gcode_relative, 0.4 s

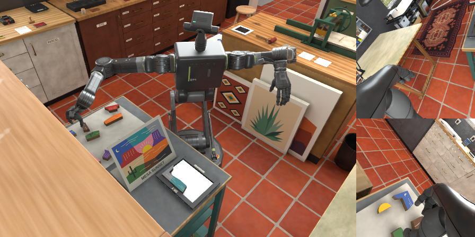R 275 -715 887, 0 0 -100, -45 -89 0, 33, tips 15 14 124, 14 79 125, 7 44 74, -10 40 66, -21 39 59. L 328 363 1042, 0 0 -100, -100 0 0, 96, tips 15 12 123, 21 -106 124, 4 -106 125, -13 -107 122, -28 -104 102. Base. Camera 1379 -284 1913, -73 9 -68, 11 99 1

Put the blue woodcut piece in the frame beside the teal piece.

T1 G91 G1 X-42.4 Y-64.6 Z-65.3 A0.3 B0.1 C-24.1 S32.6
T2 G91 G1 X0.1 Y-0.4 Z0.1
